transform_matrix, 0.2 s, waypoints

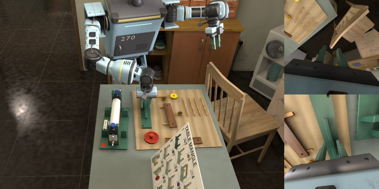R 555 -76 54, 0 0 -100, -27 -96 0, 33. L 446 386 310, 31 15 -94, -42 91 1, 33. Base. Camera 1631 -495 1128, -71 26 -65, 32 95 4
right matrix: 0.963 -0.270 0.000 0.555 -0.270 -0.963 0.000 -0.076 0.000 0.000 -1.000 0.054; gripper: 0.033
left matrix: -0.854 -0.415 0.313 0.446 -0.388 0.910 0.148 0.386 -0.346 0.005 -0.938 0.310; gripper: 0.033
base: 0.000 0.000 0.000

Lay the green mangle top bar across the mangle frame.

right matrix: 0.963 -0.270 0.001 0.555 -0.270 -0.963 0.000 -0.076 0.001 0.000 -1.000 0.039
